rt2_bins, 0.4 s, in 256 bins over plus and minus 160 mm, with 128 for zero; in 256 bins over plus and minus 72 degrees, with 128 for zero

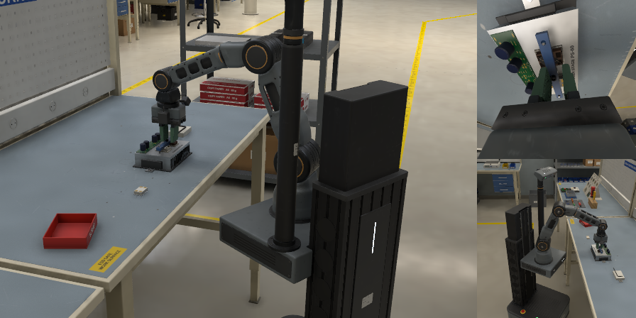R 469 167 80, 1 -1 -100, -85 -53 0, 22. Base. Camera -1057 1195 700, 71 -61 -35, -65 -76 1

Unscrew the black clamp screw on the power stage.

0 135 148 128 128 128 128 201 128 128 128
